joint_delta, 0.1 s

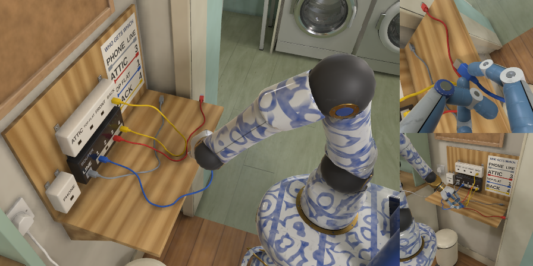R joints -60 21 -46 136 125 -38 131, 423 -67 65, 27 -66 -70, -28 64 -71, 20, tips 0 28 100, 13 3 144, -12 2 143. Torso joints 511. Base. Camera 223 569 827, 22 -65 -73, -95 -33 0

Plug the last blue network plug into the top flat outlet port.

R443447536488495451474485t500500500i481498490m520500490 B500500500
